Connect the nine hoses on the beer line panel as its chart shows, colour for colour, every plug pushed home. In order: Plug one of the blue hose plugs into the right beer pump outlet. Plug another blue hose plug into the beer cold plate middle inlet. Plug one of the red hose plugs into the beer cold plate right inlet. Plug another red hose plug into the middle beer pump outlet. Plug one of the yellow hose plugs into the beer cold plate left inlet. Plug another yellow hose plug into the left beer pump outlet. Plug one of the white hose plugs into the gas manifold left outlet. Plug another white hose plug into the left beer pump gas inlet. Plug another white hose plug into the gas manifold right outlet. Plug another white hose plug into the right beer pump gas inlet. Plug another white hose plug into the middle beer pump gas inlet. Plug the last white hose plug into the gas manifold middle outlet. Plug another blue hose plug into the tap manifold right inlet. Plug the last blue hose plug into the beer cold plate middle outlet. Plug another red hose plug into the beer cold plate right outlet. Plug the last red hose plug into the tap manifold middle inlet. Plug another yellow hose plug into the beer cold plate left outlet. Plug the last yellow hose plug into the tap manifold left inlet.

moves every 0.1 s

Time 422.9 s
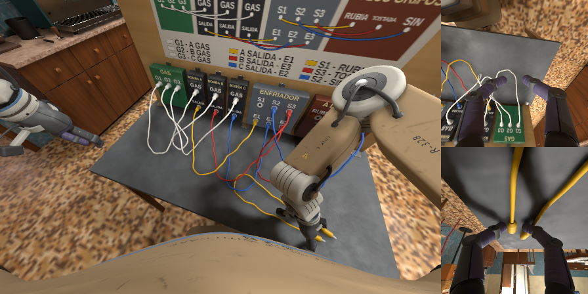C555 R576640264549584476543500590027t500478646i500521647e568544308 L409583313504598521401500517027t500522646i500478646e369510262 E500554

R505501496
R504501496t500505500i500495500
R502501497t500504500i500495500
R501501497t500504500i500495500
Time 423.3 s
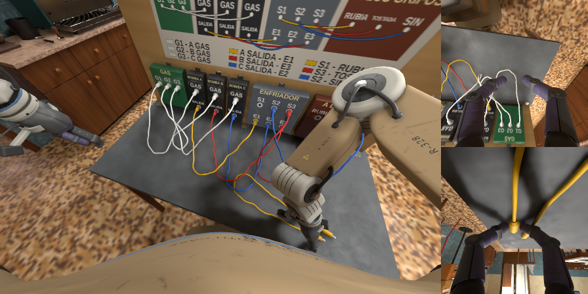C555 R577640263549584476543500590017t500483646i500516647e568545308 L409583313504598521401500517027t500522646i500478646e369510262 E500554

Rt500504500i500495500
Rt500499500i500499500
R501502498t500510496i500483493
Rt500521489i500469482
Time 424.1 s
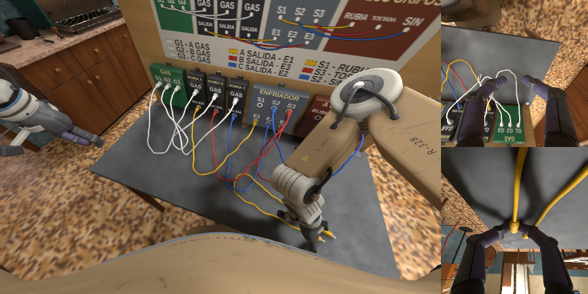C555 R576640262549584476543500590009t500486644i500512645e568545308 L409583313504598521401500517027t500522646i500478646e369510262 E500554

R500499498
R498497495
R497497492t500524487i500464477
R496498491t500519491i500471484
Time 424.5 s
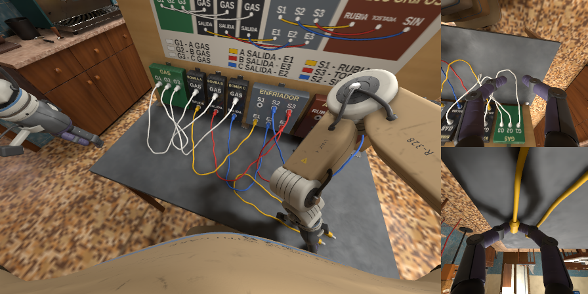C555 R575639261549584477543500590009t500486644i500512645e566546307 L409583313504598521401500517027t500522646i500478646e369510262 E500554

R497500493t500513495i500480491
R499502495t500511496i500482492
hold
Rt500512495
Rt500515494i500477489
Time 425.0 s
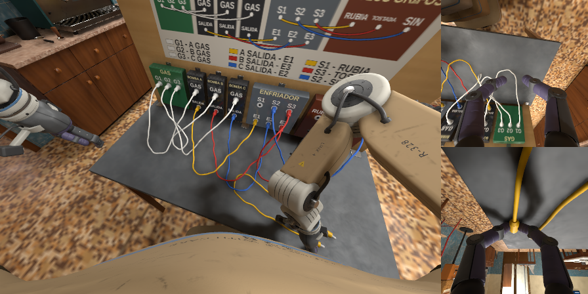C555 R574640259549584477543500590010t500486645i500513646e564547307 L409583313504598521401500517027t500522646i500478646e369510262 E500554

Rt500518492i500473486
Rt500515493i500478489
R500500498t500505498i500492497
R500499497t500499500i500501500
Rt500496500i500503500
R501498498t500495500i500504500
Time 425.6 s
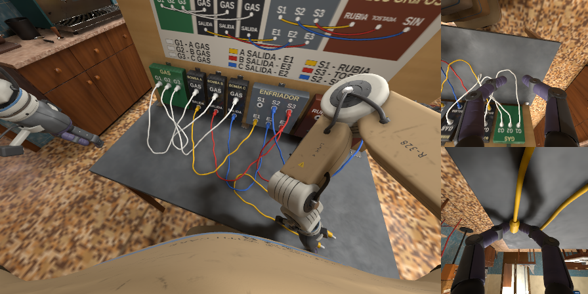C555 R574640258549584477543500590016t500483645i500515646e564548307 L409583313504598521401500517027t500522646i500478646e369510262 E500554

R501491499t500496500
R503483501500501500500t500498500i500504500e503481502
R511479508500506500500t500499500i500504500
R519478516500511500500t500499501
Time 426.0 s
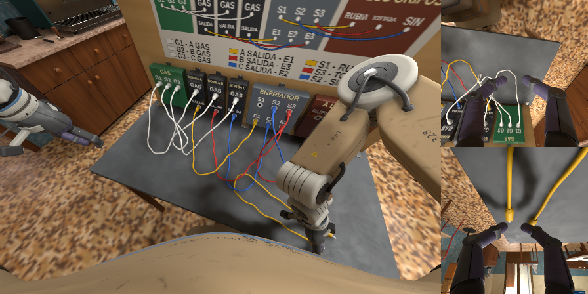C555 R577633261548584474548500588023t500480645i500520646e568540308 L409583313504598521401500517027t500522646i500478646e369510262 E500554

R522484518499513500500t500498501
R521490518499513500500i500501501e549482493
R515495513500509500500e536494493
R508497506501504500500e519499496
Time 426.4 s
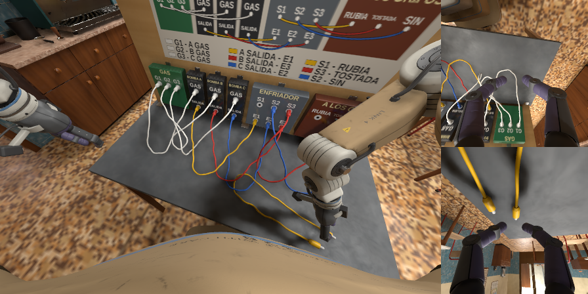C555 R583629267543584466561501579026t500478646i500521647e587532305 L409583313504598521401500517027t500522646i500478646e368510262 E500554

R503498502501502500500e509500498
R501499500
hold
hold
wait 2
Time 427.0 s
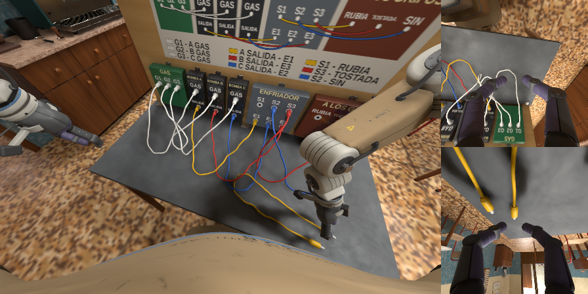C555 R584629268542584466562500578026t500478646i500521647e589532305 L409583313504598521401500517027t500522646i500478646e368510262 E500554

R501500499
R502500499
hold
hold
hold
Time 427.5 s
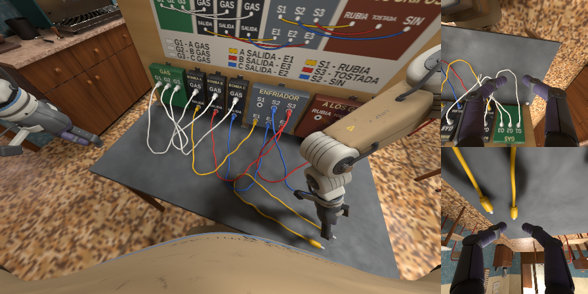C555 R584629268542584466562500578026t500478646i500521647e589532305 L409583313504598521401500517027t500522646i500478646e368510262 E500554

R502507498500498499500
R503516496499497499500
R504521495499497500500
R504522496500498500500
